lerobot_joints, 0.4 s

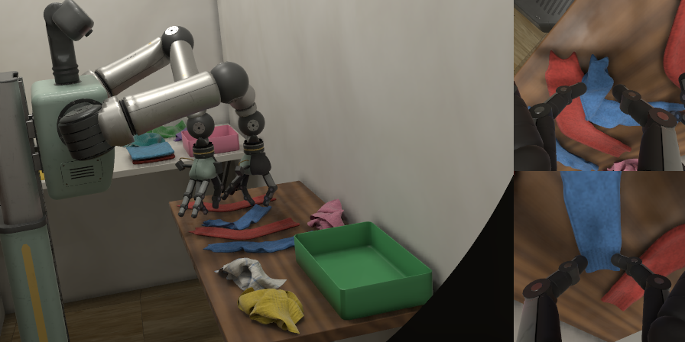R joints 103 4 -112 84 -69 15 35, 535 20 38, 0 1 -100, -71 70 1, 28, tips 0 -24 145, 23 103 129, 0 22 146, -23 103 129. L joints 115 7 -114 119 -60 12 60, 383 -7 58, 0 -1 -100, 76 65 -1, 31, tips 0 25 145, 23 -101 131, 0 -23 147, -23 -102 129. Torso joints 649. Base. Camera -3 -1859 686, 27 92 -27, 95 -30 -9
{"right_j1.pos": 103.4, "right_j2.pos": 3.8, "right_j3.pos": -112.5, "right_j4.pos": 84.1, "right_j5.pos": -69.4, "right_j6.pos": 15.5, "right_j7.pos": 35.0, "right_grip.pos": 22, "right_thumb_x.pos": 0.0, "right_thumb_y.pos": -23.7, "right_thumb_z.pos": 145.0, "right_index_x.pos": 23.0, "right_index_y.pos": 102.6, "right_index_z.pos": 129.0, "right_middle_x.pos": 0.0, "right_middle_y.pos": 21.9, "right_middle_z.pos": 146.4, "right_ring_x.pos": -23.0, "right_ring_y.pos": 102.9, "right_ring_z.pos": 128.6, "left_j1.pos": 114.8, "left_j2.pos": 7.0, "left_j3.pos": -114.1, "left_j4.pos": 119.0, "left_j5.pos": -59.8, "left_j6.pos": 11.7, "left_j7.pos": 60.3, "left_grip.pos": 24, "left_thumb_x.pos": 0.0, "left_thumb_y.pos": 25.3, "left_thumb_z.pos": 145.3, "left_index_x.pos": 23.0, "left_index_y.pos": -101.1, "left_index_z.pos": 130.6, "left_middle_x.pos": 0.0, "left_middle_y.pos": -23.2, "left_middle_z.pos": 146.9, "left_ring_x.pos": -23.0, "left_ring_y.pos": -102.3, "left_ring_z.pos": 129.0, "t1.pos": 648.6, "forward.pos": 0.0, "left.pos": 0.0, "turn_left.pos": 0.0}

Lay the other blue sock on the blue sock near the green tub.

{"right_j1.pos": 102.6, "right_j2.pos": 3.4, "right_j3.pos": -112.8, "right_j4.pos": 83.6, "right_j5.pos": -68.9, "right_j6.pos": 14.9, "right_j7.pos": 34.9, "right_grip.pos": 21, "right_thumb_x.pos": 0.0, "right_thumb_y.pos": -23.0, "right_thumb_z.pos": 145.1, "right_index_x.pos": 23.0, "right_index_y.pos": 102.7, "right_index_z.pos": 128.9, "right_middle_x.pos": 0.0, "right_middle_y.pos": 21.8, "right_middle_z.pos": 146.4, "right_ring_x.pos": -23.0, "right_ring_y.pos": 103.0, "right_ring_z.pos": 128.5, "left_j1.pos": 112.9, "left_j2.pos": 6.2, "left_j3.pos": -115.2, "left_j4.pos": 118.5, "left_j5.pos": -59.3, "left_j6.pos": 9.6, "left_j7.pos": 60.2, "left_grip.pos": 19, "left_thumb_x.pos": 0.0, "left_thumb_y.pos": 21.4, "left_thumb_z.pos": 144.8, "left_index_x.pos": 23.0, "left_index_y.pos": -102.5, "left_index_z.pos": 129.2, "left_middle_x.pos": 0.0, "left_middle_y.pos": -18.8, "left_middle_z.pos": 146.4, "left_ring_x.pos": -23.0, "left_ring_y.pos": -102.4, "left_ring_z.pos": 128.9, "t1.pos": 648.6, "forward.pos": 0.1, "left.pos": 0.1, "turn_left.pos": 0.0}
